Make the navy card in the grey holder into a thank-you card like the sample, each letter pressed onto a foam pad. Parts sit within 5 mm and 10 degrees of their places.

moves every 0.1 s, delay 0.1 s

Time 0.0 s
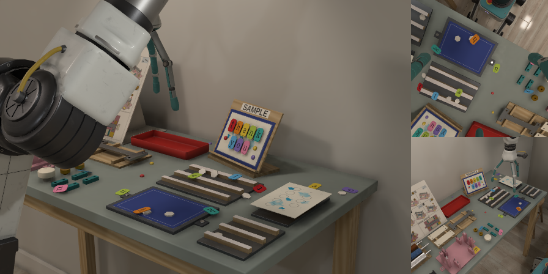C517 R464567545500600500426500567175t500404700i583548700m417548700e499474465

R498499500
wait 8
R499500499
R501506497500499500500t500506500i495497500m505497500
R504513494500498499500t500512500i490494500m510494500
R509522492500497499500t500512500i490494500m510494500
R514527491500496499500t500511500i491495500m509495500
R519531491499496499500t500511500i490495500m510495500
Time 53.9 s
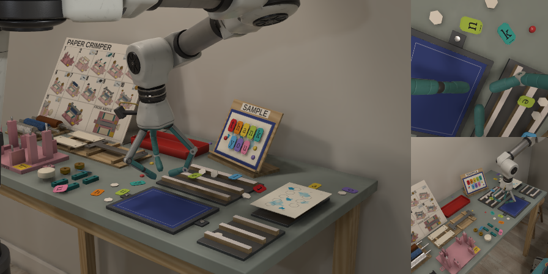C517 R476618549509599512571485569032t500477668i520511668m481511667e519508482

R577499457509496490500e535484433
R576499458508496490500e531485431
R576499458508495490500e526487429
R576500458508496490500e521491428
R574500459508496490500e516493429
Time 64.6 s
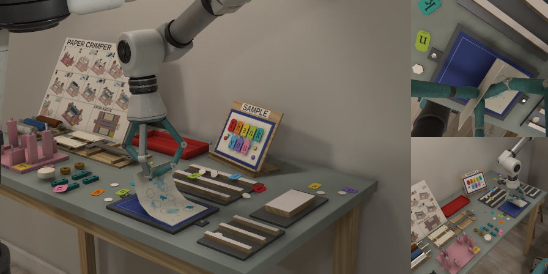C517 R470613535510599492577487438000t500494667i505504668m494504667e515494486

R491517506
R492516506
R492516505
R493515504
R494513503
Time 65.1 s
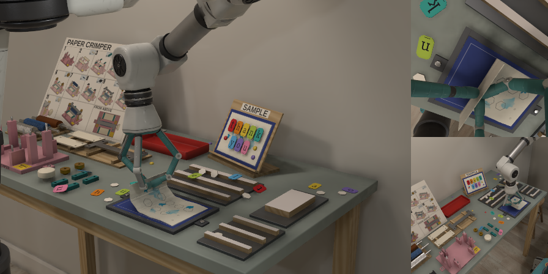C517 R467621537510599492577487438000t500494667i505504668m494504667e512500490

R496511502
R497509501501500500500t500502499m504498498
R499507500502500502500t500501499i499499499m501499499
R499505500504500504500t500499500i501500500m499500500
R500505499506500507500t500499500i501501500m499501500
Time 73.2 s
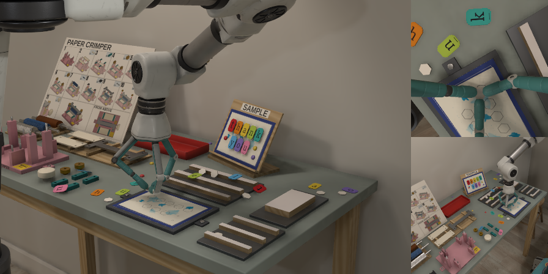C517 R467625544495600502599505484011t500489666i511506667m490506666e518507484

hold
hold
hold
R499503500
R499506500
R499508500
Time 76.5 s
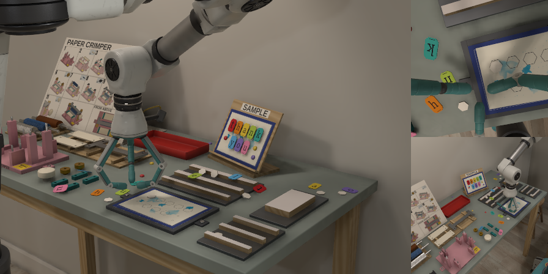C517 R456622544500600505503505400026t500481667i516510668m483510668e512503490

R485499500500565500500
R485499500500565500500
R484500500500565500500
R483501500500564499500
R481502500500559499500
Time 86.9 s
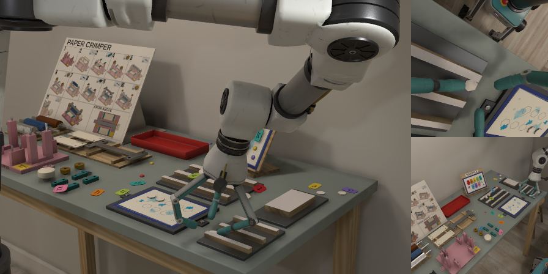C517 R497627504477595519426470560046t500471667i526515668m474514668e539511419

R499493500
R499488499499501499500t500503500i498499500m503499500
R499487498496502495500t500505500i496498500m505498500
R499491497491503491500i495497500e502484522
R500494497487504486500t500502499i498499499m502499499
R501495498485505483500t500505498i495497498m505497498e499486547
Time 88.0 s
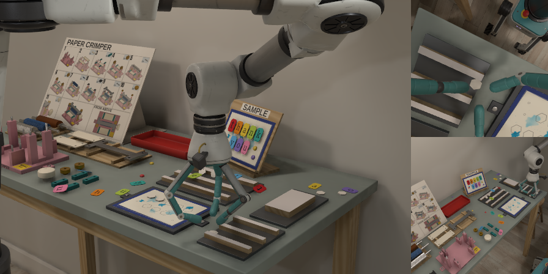C517 R500623501502600498428503569034t500476667i520511667m480511667e538505437

hold
hold
hold
R498506500
R498513499
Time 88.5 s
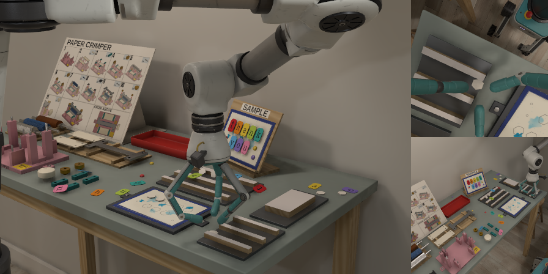C517 R500622501504600497428505569034t500476667i520511667m480512667e538505438

R498517499
R499516499
R498512499
R498508500
hold
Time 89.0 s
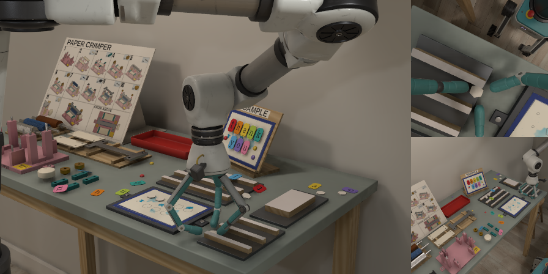C517 R500629500503600497428505569034t500476667i520511667m480512667e538508439

hold
hold
Rt500505500i496498500m504498500
hold
Ri496498500m504498500
Rt500505500i496498500m504498500
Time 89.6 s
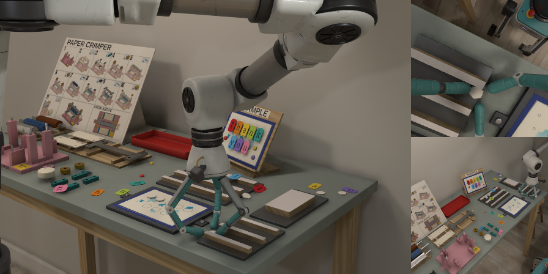C517 R500629500504600497428505569027t500480667i517510667m483510667e538509440

Ri496498500m504498500
Rt500505500i496497500m504497500
Rt500504500i496497500m504497500
Rt500504500i496497500m504497500
Rt500504501i499500500m504497500
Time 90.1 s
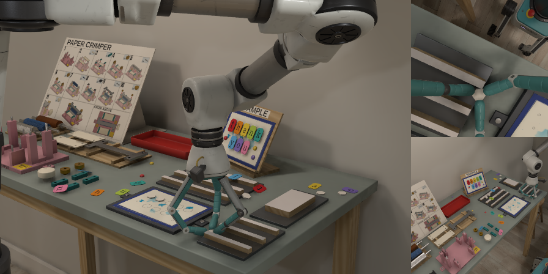C517 R500629501504600497428505569015t500486667i511506668m488507668e538509440

Rt500502499i497499498m503498498
Rt500503497i495497496m505497496
R499501499499500500500i495497497
Rt500503498i496498498
Ri495498498
hold
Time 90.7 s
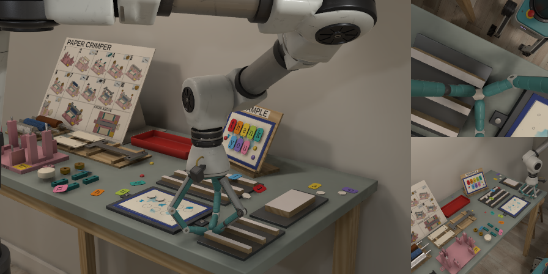C517 R500629501503600497428505569013t500487666i510506667m489507667e537509440

Rt500503499i494497498m505496498
Rt500504498i494496497m506496497
Ri493496496m507495496
Ri494497497m506496497
Rt500501500i498499499m502499499
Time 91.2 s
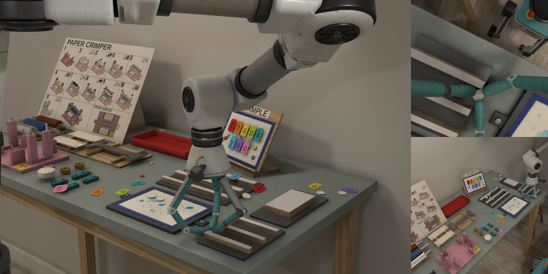C517 R500629500503600496428505569012t500488665i510506667m489507667e537509440

R499499500t500499501i501500500m499500500
Rt500498501i501501500m499501500
R499499500t500497500i502501500m498501500
Rt500497500i503501500m497501500
Rt500494500i507503500m495503500
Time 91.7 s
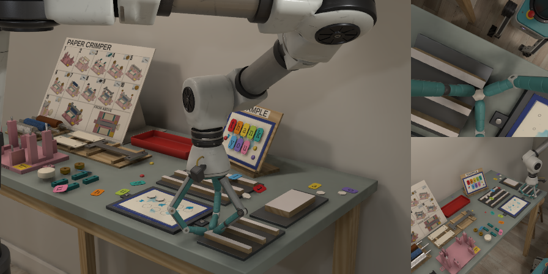C517 R500629500503600496428505569015t500486666i511507667m488508667e537509440

Rt500489501i511506501m490505501
hold
hold
hold
hold
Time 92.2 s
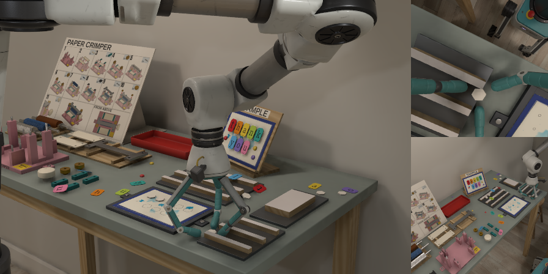C517 R500629500503600496428505569040t500474667i523513668m477513668e538509440

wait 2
R499493500
R499487500t500502501i498499500m502499500
R499481500t500502500i497499499m503499499
R499479500t500505498i494497497m506497497
R498483500t500501499i498499499m501499499e501491495
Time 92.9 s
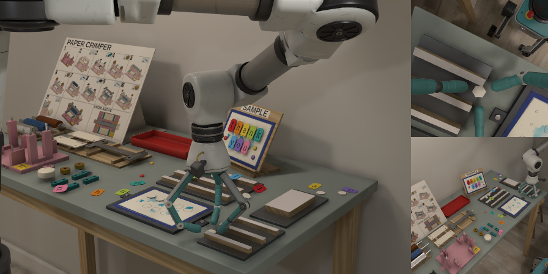C517 R500626500503600496428505569037t500475668i522512668m479512667e538507439

Rt500500501i501500501m499500501e501492497
Ri502501502
hold
R499499500
hold
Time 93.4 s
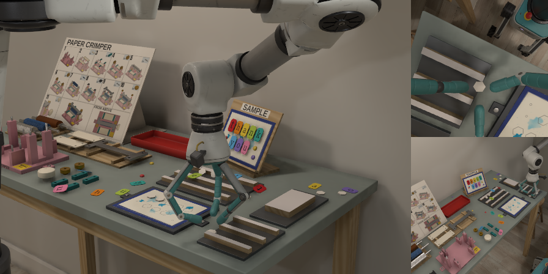C517 R500622500503600496428505569034t500476668i520512668m480512667e538505438

R499499500500498500500t500501500i499500500
R500499501500494500500t500503498i496498498m504498498
R500499502500493500500t500502500i498499500m502499500
Rt500502500i498499500m502499500
Rt500504498i496497498m504498498
Rt500501500i499500500m501500500
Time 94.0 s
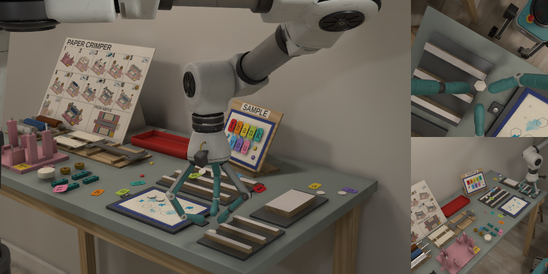C517 R500622501504600496424505565028t500479667i518510667m482510667e538505439

R499499500t500503499i496498499m504498499
Rt500499502i502501502m498501502
R499500500
R499506500501503500500
R499513500501507500500
R499516500
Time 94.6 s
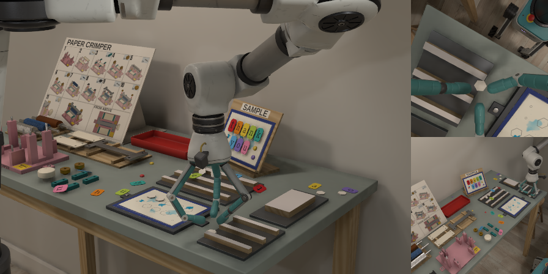C517 R500624501503600497425505566027t500480668i517510668m483510667e538505439

R499515500
R499511500
R499508500
hold
hold
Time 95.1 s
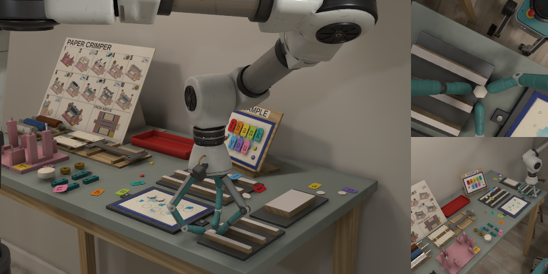C517 R501629501503600497428504569027t500480668i517510668m483510667e538509439

hold
Rt500505500i495498500m504497500
hold
Ri495497500m504498500
Rt500505500i496497500m505497500
Ri496497500
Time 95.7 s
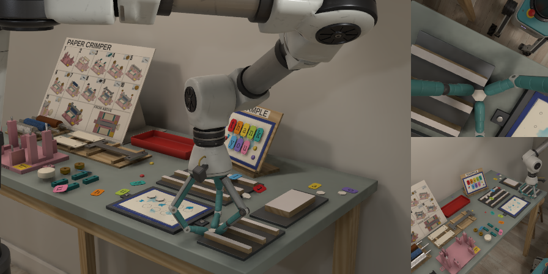C517 R501629501503600497428504569018t500485667i512507668m486509668e538509440

Rt500505501i500499500m505497500
Rt500500499i498499498m502498498
Rt500503498i494497496m505496496
hold
Ri495497498
Rt500503499m505497497
Ri494497498m506496497
Rt500504498i493496497m507496496
hold
R499499499t500506497i492495496m508495495
R499496499
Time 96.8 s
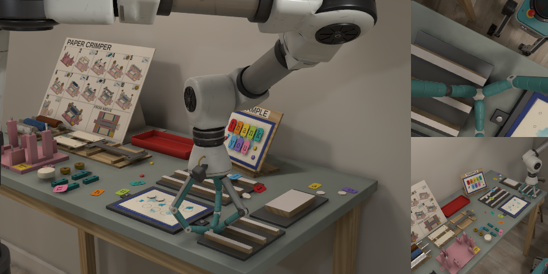C517 R501629501503600497428504569011t500489666i510506667m488507667e538509440

R499493499t500507497i490495495m510494495
R499489500
R497487502500498500500
R493486509500487500500
R487486517500473499500e497489519
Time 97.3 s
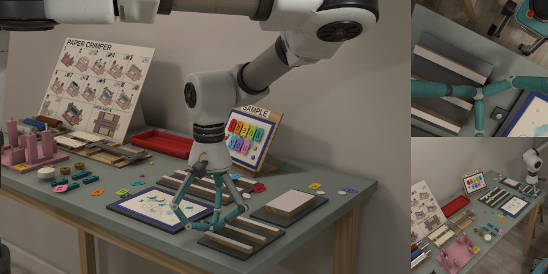C517 R501627501503600497427504569010t500489666i510505667m489507667e538508439

R483489523500457499500
R481493526500445499500
R481496526500438500500
R481497526500435500500e492494528
R481498525500433500500
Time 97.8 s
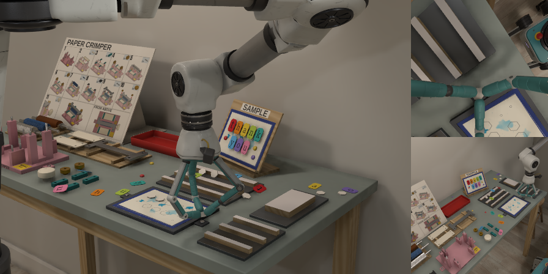C517 R495623510505600499402505518010t500489666i510505667m489507667e536504449

R481499525500433500500
R481499524500433499500
R482499525500433499500e491496524
R482499525500433500500e491498522
R482499526500433500500e491499521
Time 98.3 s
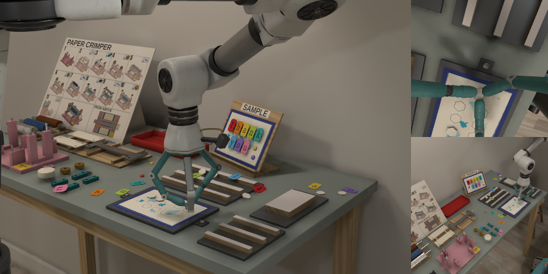C517 R488623520504600503428505431010t500489666i510505667m489507667e532503460

R481500526500434500500e491501520
R481502526501436500500e489504522
R481504526501444500500
R483505524501454500500
R488504516500470500500
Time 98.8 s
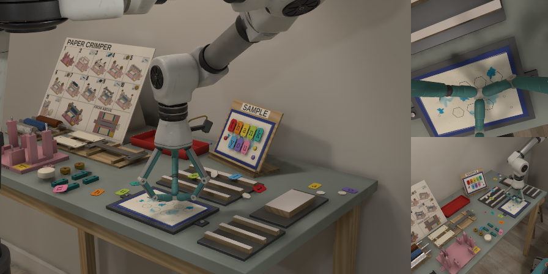C517 R480624531500600505510505401010t500489666i510505667m489507667e527503470

R493502508
hold
hold
hold
hold
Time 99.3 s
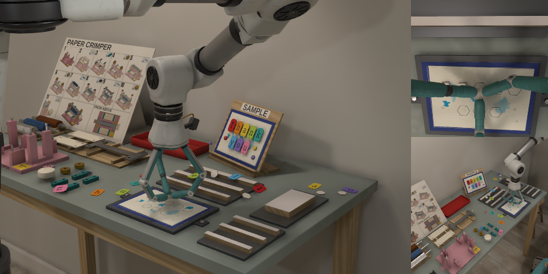C517 R477625535498600504536505407010t500489666i510505667m489507667e525505473

R499503499
R499507499t500506496i490495493m509496495
R499508499
R499507500
R499505500
R498504500
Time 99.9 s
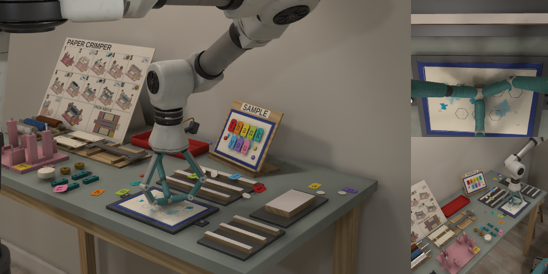C517 R477627535498600504536505407010t500490666i509505667m489507667e525506474

hold
Rt500504498i493496497m507496497
Rt500501499i498499499m503499499
R499499500t500499500i501500500m499500500
Rt500499500i501501500m499501500
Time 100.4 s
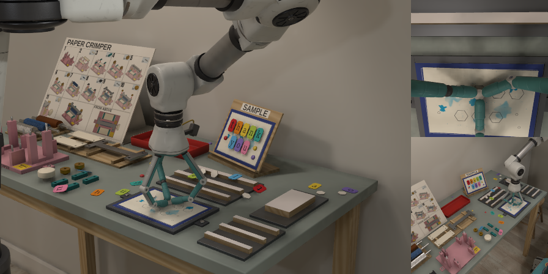C517 R477628535498600504536505407010t500489665i509505666m489507667e525507474

Rt500498500i502501500m498501500
Rt500498500i502501500m498501500
Rt500497501i503502501
hold
Rt500498501
R498497500t500499501
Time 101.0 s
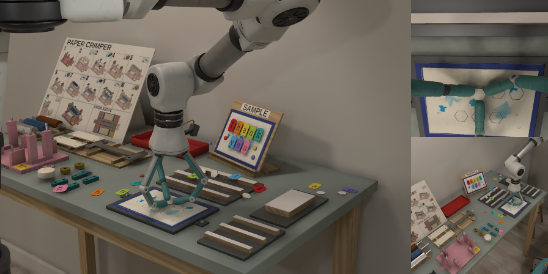C517 R477628535498600504536505407017t500486666i513508667m487508667e525507474

R498493500t500499501
R500486505501506500500t500494500i505503500m495503500
R503477512502515501500t500488500i510506500m490505500
R506475521503529503500t500488500i511506500m489506500
R509478528503544504500
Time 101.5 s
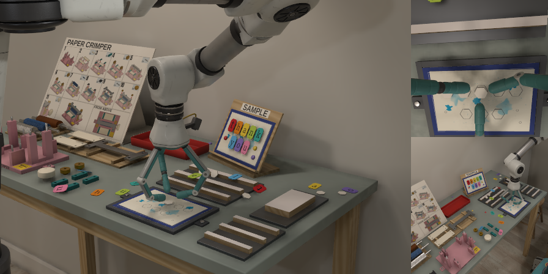C517 R478624537498600506527506404035t500476667i520512667m480512667e525505473

R510486532503555506500t500497500e500499500
R510492533503560507500e497503505
R510496534503562508500e498505503
R510498533503563509500e498509503
R510499533502563511500e496510506
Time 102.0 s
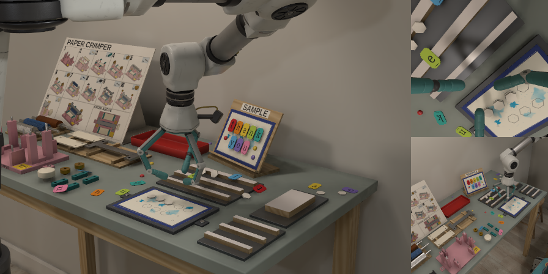C517 R482619550496599512451508413046t500471667i525514667m475515667e525504474

R510499533501563512500
R510499533500563513500
R510499533499562514500
R510499533499562515500
R510499533498562516500
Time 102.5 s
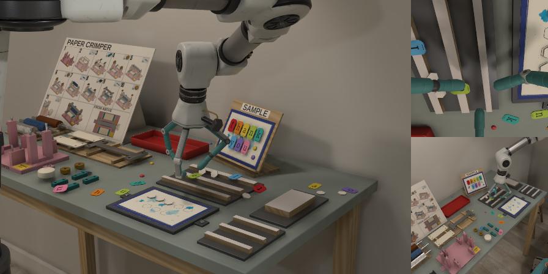C517 R487619564492598518401494484046t500471667i525514667m475515667e523509477

R510500533497561517500
R511500534496560518500
R510501532496554517500
R509503530497546515500
R507503522498533511500
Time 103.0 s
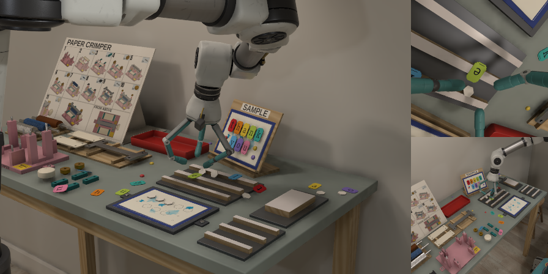C517 R491620578485596522426474562046t500471667i525514667m475515667e519515481

R504502513499519506500
hold
hold
R499499500
hold
R499500500500500500500
